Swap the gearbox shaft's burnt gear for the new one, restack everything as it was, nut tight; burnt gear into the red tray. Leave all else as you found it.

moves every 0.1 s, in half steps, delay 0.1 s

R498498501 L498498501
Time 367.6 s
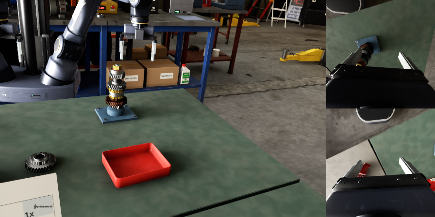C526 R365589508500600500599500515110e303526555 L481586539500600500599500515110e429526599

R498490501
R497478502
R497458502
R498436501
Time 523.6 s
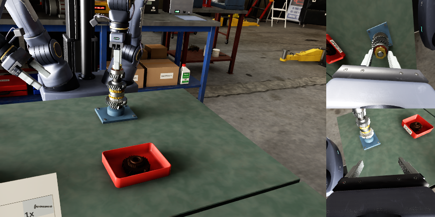C526 R407599493576564509511500401105e349525557 L465589520500600500488500599043e471523598

L499498503500376500500
L501498502500378500500
L502498503500380500500
L502500503500386500460
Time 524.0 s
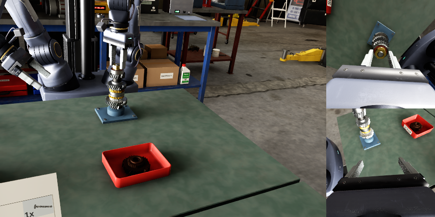C526 R407599493576564509511500401105e349525557 L464589520500600500409500542043e463522598

L499498503500428500460
L499498503500472500460
hold
hold
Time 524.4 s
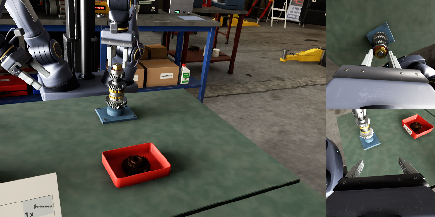C526 R407599493576564509511500401105e349525557 L464589520500600500401500511030e461522598

L501500502500500500470
hold
hold
L501500502500550500500
L501500502500598500500
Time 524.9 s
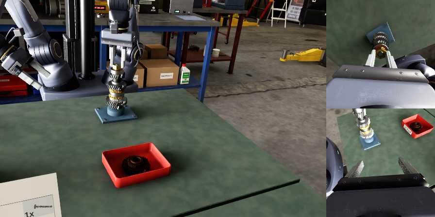C526 R406599493576564509511500401105e349525557 L464589520500600500403500525029e462522598

L501500502500616500500
L501500502500618500500
L499500503500618500500
L499500503500620500500
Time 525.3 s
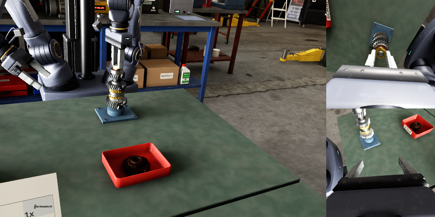C526 R407599493576564509511500401105e349525557 L465589520500600500456500590029e468523598

L499500503500620500500
L499500503500620500500
L499500503500618500500
L500500504500620500500
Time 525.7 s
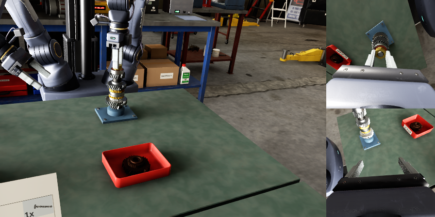C526 R407599493576564509511500401105e349525557 L465589520500600500540500592029e474523598

L500500504500622500500
L500500504500622500500
L500500504500618500500
L500500504500616500500
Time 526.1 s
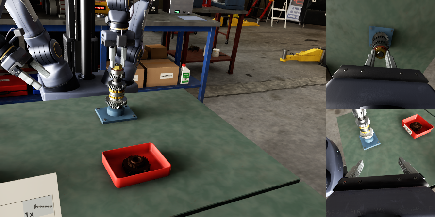C526 R406599493576564509511500401105e349525557 L464589520500600500596500527029e479524597

L500500504500620500500
L500500504500618500500
L500500504500622500500
L500500504500618500500
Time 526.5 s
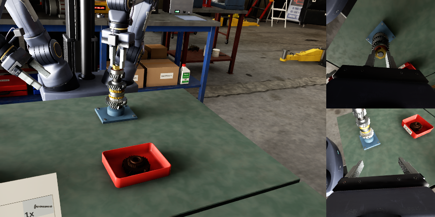C526 R407599493576564509511500401105e349525557 L464589520500600500582500443029e484526596

L502500503500620500500
L502500503500618500500
L502500503500618500500
L502500503500618500500
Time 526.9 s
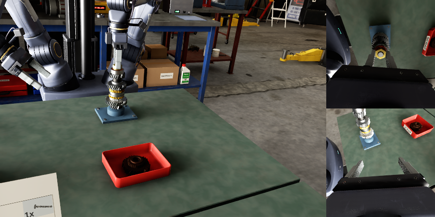C526 R406599493576564509511500401105e349525557 L464589520500600500508500400029e488528595

L502500503500618500500
L502500503500620500500
L502500503499618498500
L502500503499618498500
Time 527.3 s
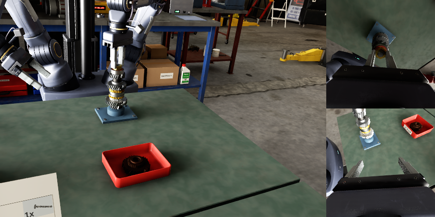C526 R407599493576564509511500401105e349525557 L464589520500600500430500429029e492530593

L502500503500620500500
L502500503500616500500
L501500502500600500500
L501500502500578500500
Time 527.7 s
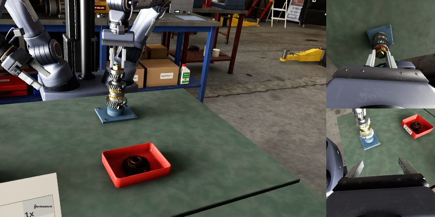C526 R407599493576564509511500401105e349525557 L464589520500600500400500504029e497533591

L501500502500544500500
hold
L502498503500508500500
hold
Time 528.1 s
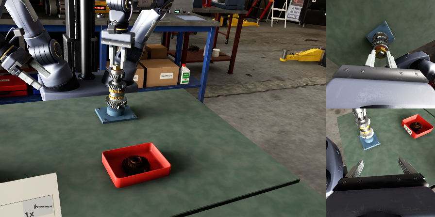C526 R406599493576564509511500401105e349525557 L464589520500600500402500520029e497533591

hold
L502498503500506500531
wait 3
L499500503
hold
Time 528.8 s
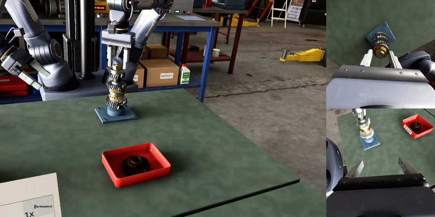C526 R407599493576564509511500401105e349525557 L465589520500600500403500522060e497533591

L499496503
L499480503498498501500
L499464503498494501500
L504452509500492500500
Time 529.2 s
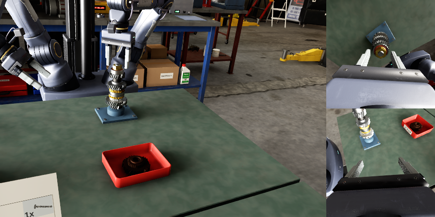C526 R407599493576564509511500401105e349525557 L464587520499600500402500522060e497533591

L510446520500488500500
L521452544500476500500
L532464565500464500500
L542474580500456500500
